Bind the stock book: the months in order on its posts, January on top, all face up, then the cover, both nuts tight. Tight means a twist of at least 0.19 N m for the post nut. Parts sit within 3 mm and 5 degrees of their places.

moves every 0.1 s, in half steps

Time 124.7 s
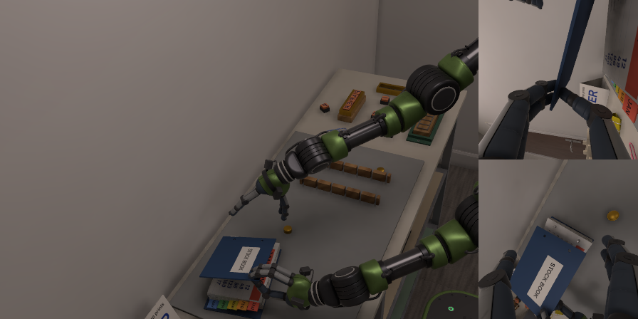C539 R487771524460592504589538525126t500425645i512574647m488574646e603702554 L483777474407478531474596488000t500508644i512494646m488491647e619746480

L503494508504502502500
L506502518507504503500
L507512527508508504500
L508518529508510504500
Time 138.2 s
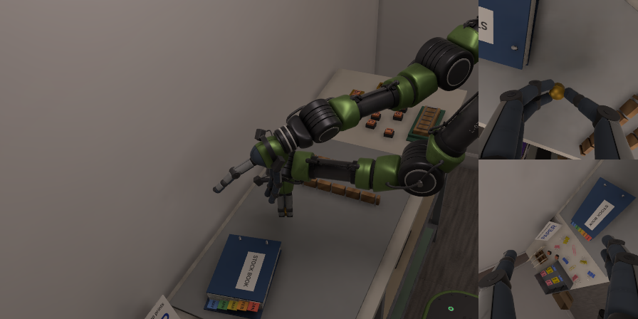C539 R482717488445583488576555535126t500425645i512574647m488574646e604675541 L505786542500600497508503600014t500516644i512486646m488485646e585716497

R507478503
Lt500490497
hold
hold
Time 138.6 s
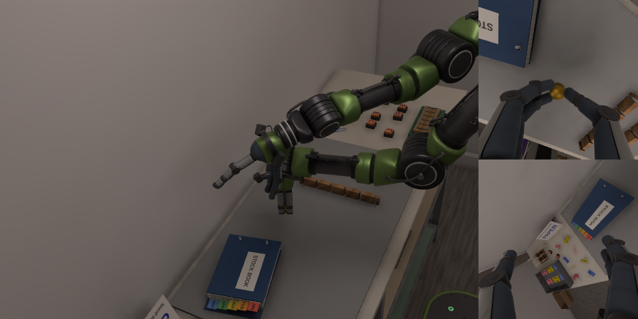C539 R483715488445583488576555535126t500425645i512574647m488574646e604671541 L506784542500600497508503600014t500517644i512486646m488485646e585712497

Lt500490497m500509497
Lt500491497i500508497
L503496500500498500500
R506494501 L500496497498490501500i500507497m500508497
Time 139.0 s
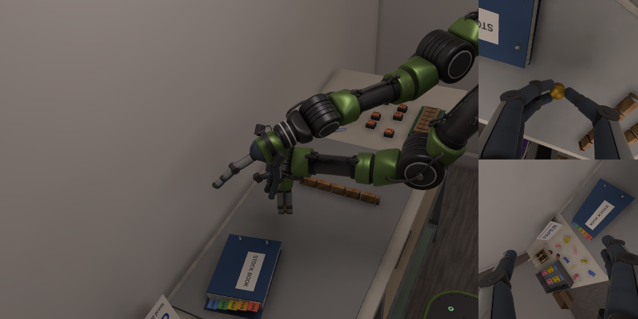C539 R482715488445583488576555535126t500425645i512574647m488574646e604671541 L505783542500600497508503600014t500517645i512486646m488486646e585712497

R504490499 L493498490497478500500t500492497
R502484499500500503500 L482500478494458499500
R500478497498500504500 L472502468492440499500
R501474494498500504500 L468504462491426501500
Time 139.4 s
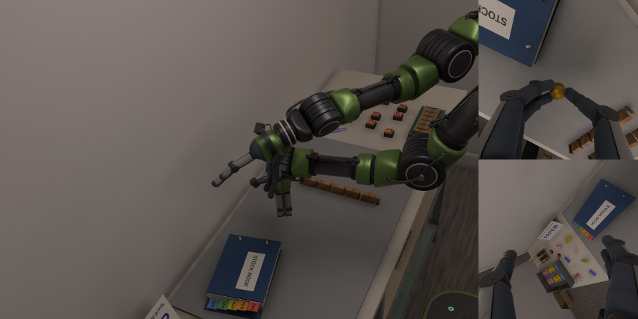C539 R482713488444582488575556535126t500425645i512574647m488574646e604670540 L502784538502600495486506599014t500517645i512486645m488486646e585712497

R501474494498500504500 L465506458494422502500
R501472494498500504500 L468510459497420502500
R499472496497500507500 L471514457500420503500
R499470496497498507500 L472520454503420505500
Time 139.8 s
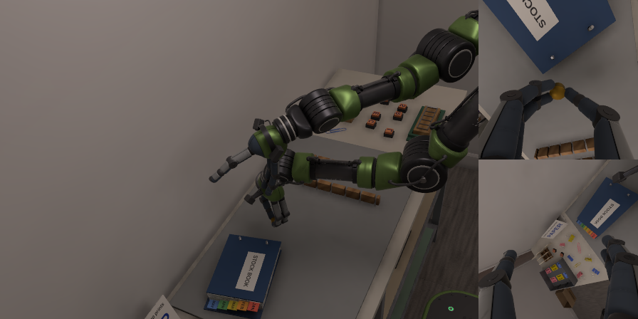C539 R481708486442580487574558534126t500425645i512574647m488574646e604670540 L496786531504600493442508581014t500517645i512486645m488486646e586713495

R499472496497498507500 L475522454505426507500
R499478496496498505500 L480520462505442507500
R499484498 L489514474503462505500
R503490500498500504500 L495506486502480503500
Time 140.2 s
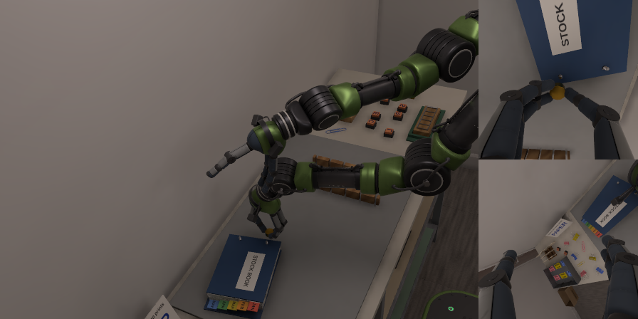C539 R480705485440578485571561534126t500425645i512574647m488574646e604669540 L492790524503600498416504554014t500517645i512486645m488486646e587713493

hold
hold
hold
hold
R504496502
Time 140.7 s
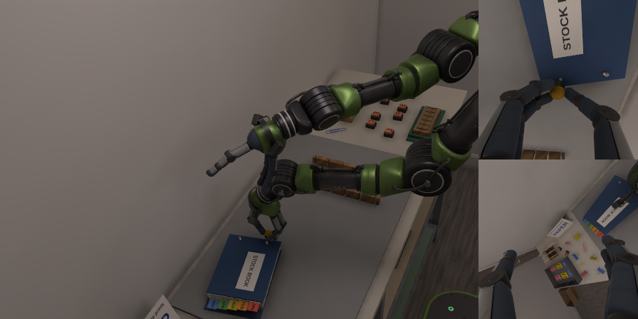C539 R480704485439578485571562533126t500425645i512574647m488574646e604670540 L491790523503600498414503551014t500517645i512486645m488486646e587714493

hold
L502498499
L499500498
L497504495500502500500
